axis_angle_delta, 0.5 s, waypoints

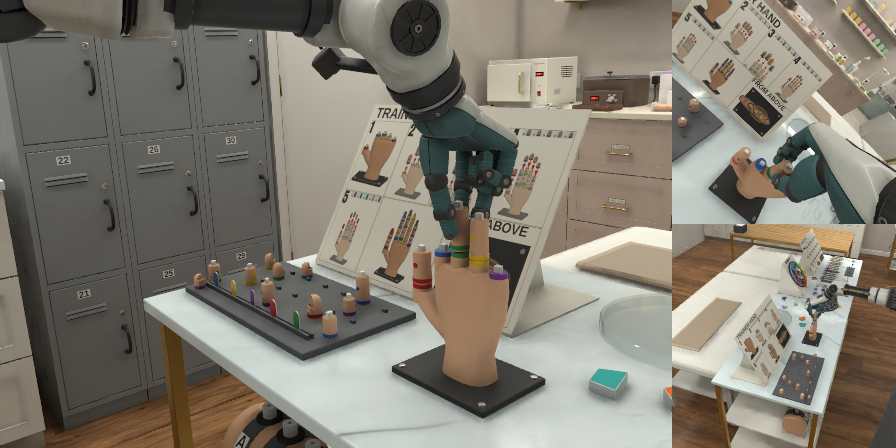R 402 -697 173, 1 -2 -100, 99 -13 1, 11, tips 15 32 125, 24 57 126, 6 59 125, -10 43 56, -22 42 50. Base. Camera -164 -984 331, 76 60 -24, 61 -79 -5

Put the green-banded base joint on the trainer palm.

position: 0.0 0.0 0.0; gripper: 2.2; thumb: 0.0 -0.6 0.0; index: 0.0 0.9 0.0; middle: 0.0 0.7 0.0; ring: 0.0 -0.1 0.0; little: 0.1 -0.1 0.1
base: 0.0 0.0 0.0
